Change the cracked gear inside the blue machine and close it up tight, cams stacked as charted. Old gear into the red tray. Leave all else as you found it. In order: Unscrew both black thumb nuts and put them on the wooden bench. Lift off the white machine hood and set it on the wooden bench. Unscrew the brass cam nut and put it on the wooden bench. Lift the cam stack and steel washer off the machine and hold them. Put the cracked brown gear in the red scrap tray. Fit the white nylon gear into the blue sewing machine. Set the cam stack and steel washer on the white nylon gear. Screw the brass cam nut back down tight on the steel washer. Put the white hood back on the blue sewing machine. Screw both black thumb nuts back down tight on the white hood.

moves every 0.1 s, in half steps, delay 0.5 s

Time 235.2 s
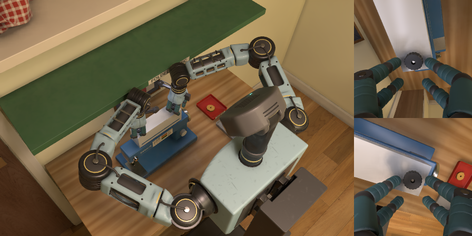C554 R501771456497600509539493592036t519474632i519526631m481524631r481476631e577701463 L458770426483598508548515414035t519525631i519474631m481476631r481524631e443707349

R484496513516352482500e497504500 L521506503516352482500
R482498508517352483500e497504500 L520504507516352482500
R480498504517352483500e499506502 L519500511516352482500
R482500500517352483500e499508502 L517496514514352480500
R481500494516352482500e499508502 L513494516514352480500
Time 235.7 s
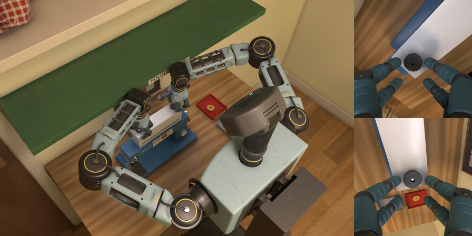C554 R501770461496599517440485579036t519474632i519526631m481526631r481475631e577701463 L462771424490599504599510500034t519525631i519474631m481475631r481525631e443707350

R482502490516352482500e499508502 L508492518514352480500
R482500487516352482500e496510502 L504492520514352483500
R485498484516352482500e496510502 L499494520514352483500
R490496481516352482500e500510503 L494494519514352483500
R494496479514352483500e500510503 L491494516516352482500
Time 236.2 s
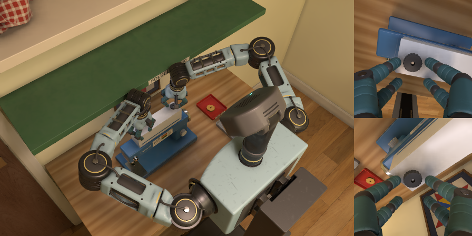C554 R497770462489597520401491486036t519474632i519526631m481526631r481475631e577702463 L466771426497600508551494586034t519525631i519474631m481475631r481525631e443707349

R497498476514352483500e500512503 L488494514516352482500
R502500476514352483500e503510503 L485496511516352482500
R507500477516352485500e499510502 L481498507516352482500
R511500478516352485500e499508502 L479500503516352482500
R514502480517352483500e499510502 L480500499516352482500
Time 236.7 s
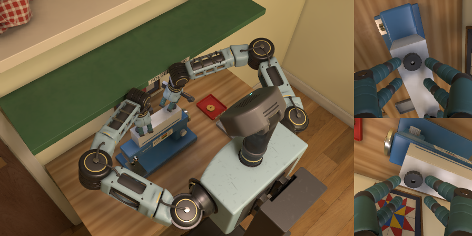C554 R493770460483597515462507408036t519474632i519526631m481526631r481475631e577703464 L466770431497599516451485586034t519525631i519474631m481475631r481525631e443706350

R519504484516352482500e494508500 L481502494514352483500
R520508488516352482500e499510502 L483502489514352483500
R518506492513376485500 L486502488512376486500
R512504495508420491500 L492500491508420491500
L497500495
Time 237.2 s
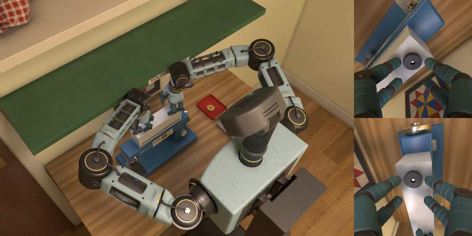C554 R494770455483598507561516422036t519474632i519526631m481526631r481475631e578705464 L462770433490597520400490499034t519525631i519474631m481475631r481525631e444705349

R504500498
hold
hold
R501500498500502500500t500506499i500494500m500495500r500505500 L503498497500502500500t500495500i500506500m500505500r500495500
R501502498500504500500i500490500m500490500r500510500 L503498497500506500500
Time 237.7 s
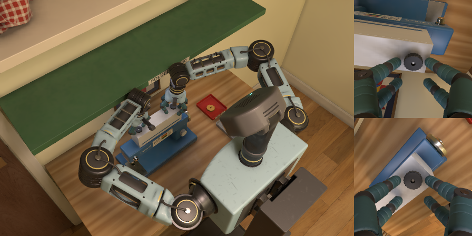C554 R497771453489599504599511495036t519474632i519526631m481526631r481475631e578707464 L459770431484597517434502425034t519525631i519474631m481475631r481525631e444703350

R501502498500506500500t500506499i500495500r500504500 L503498500500508500500t500499500i500506500m500505500r500495500
R501500498499512502500t500504500i500495500m500496500r500504500 L503498500499512502500i500506500m500505500r500495500
R498500499497526503500t500501500i500498500r500501500 L504500501497526503500i500501500m500505500r500495500
R494500500495544506500t500508498i500487496m500489496r500513496 L506500502496544505500t500495499i500506498m500504499r500496499
R492500501492568509500t500516494i500476490m500478490r500523490e500500500 L510500503494568508500t500488497i500516494m500513495r500487495
R487498502491588511500t500521490i500469484m500472485r500528485 L513500503492588512500t500482493i500527488m500522489r500478489
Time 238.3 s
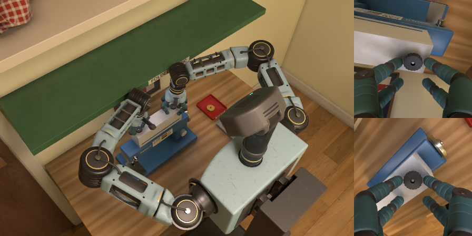C554 R497771453490599503599510497027t519478631i519521631m481522631r481478631e578707465 L458770431484597517436502424029t519523632i519478632m481478631r481522631e444703350

R488498505490600512500m500481489r500520489 L516500503491600513500t500479491i500533483m500526486r500474486
R488496508491606513500t500522490i500469484m500483490r500518490e497492497 L517500501490606512500i500532483m500518490r500483490
R489496509490608515500t500522491e497490497 L517500499490608512500t499478491i500533483m500517491r500483491
R491496511490608515500 L517500496488608514500
R494498513490608515500 L516502493490608515500
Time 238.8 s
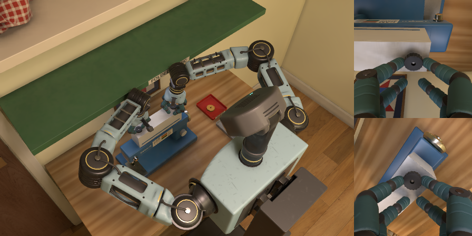C554 R496771454488599504596512475022t519480631i519518631m481509628r481491628e578707465 L459770432486597518420499440023t519520631i519481631m481485630r481515630e444704350

R495498515490608515500 L515502492490608515500
R497498516490608515500e498496499 L513502490490608515500
R500498516488608514500e497492497 L512502489490608515500
R503498515490608512500 L510502488490608515500
R505498515490608512500 L509504484491608513500
